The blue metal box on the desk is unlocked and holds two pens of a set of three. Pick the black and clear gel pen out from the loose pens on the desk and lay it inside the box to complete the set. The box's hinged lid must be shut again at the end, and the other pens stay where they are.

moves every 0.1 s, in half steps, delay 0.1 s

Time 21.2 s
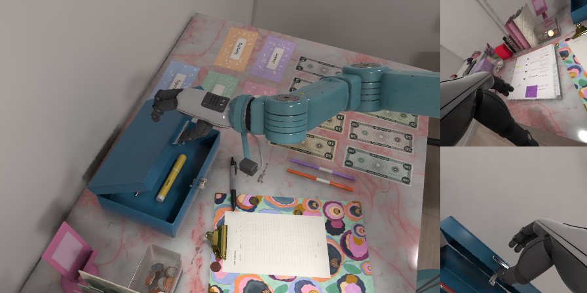C553 R480651378448583521423444530044t515517625i521576625m504576625e575654405 L586664286500600500590500544096t515512623i521394624m504394625e615628226

R434452525493498486500t500505499
R432460526494498487500
R435468527496500491500
R439474525497500493500t501501500
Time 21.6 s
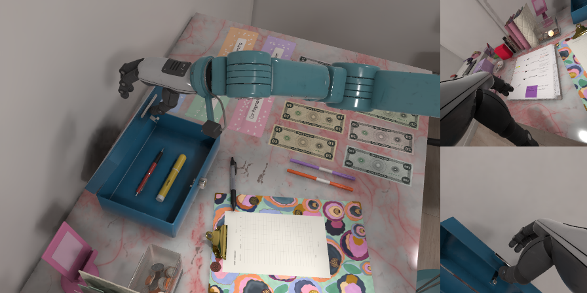C553 R466642383457589517417453532041t515520624i521576625m504576625e566645396 L586664286500600500590500544096t515512623i521394624m504394625e615628226

R442480523497500495500
R448486521498500496500
R455492517499500498500t500498500
R459496515
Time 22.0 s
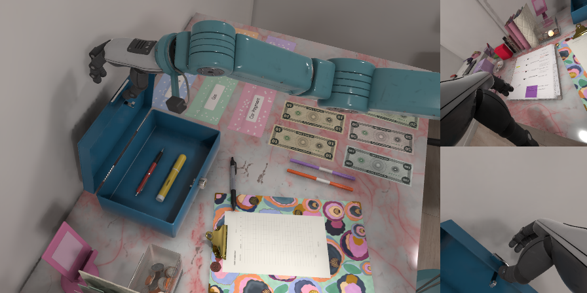C553 R455639387460591515415458532041t515520624i521576625m504576625e560636387 L586664286500600500590500544096t515512623i521394624m504394625e615628226

R470498512500500500500t500498501
R487498506
R512498497502502499500t500499500
R541500485501502497500
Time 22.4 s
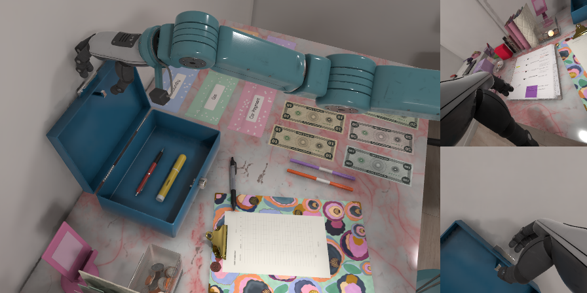C553 R452638389461591515415458533043t515518625i521576625m504576625e558633384 L586664286500600500590500544096t515512623i521394624m504394625e615628226

R558502477498500496500
R556502478498500496500
R540502485498500496500
R519502493
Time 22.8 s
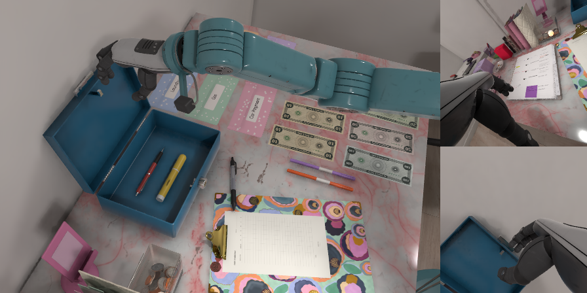C553 R463638384463592514414460533043t515518624i521576625m504576625e562640391 L586664286500600500590500544096t515512623i521394624m504394625e615628226

hold
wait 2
Rt500499500i500501500
Rt500494501i499508501m500490495
Rt500484501i497518501m501478482
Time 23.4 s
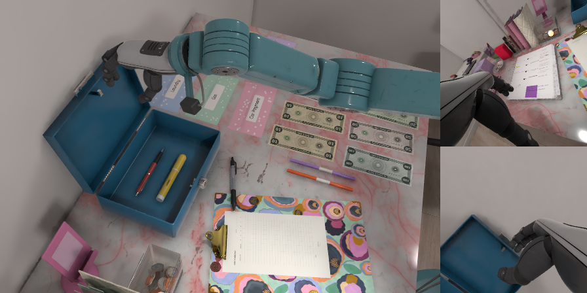C553 R464639384464592514414461533045t515516624i521578626m504574624e562640391 L586664286500600500590500544096t515512623i521394624m504394625e615628226

Rt500475500i495522500m502470463
Rt500476498i495521497m502477460
Rm501490469
Rm501498488
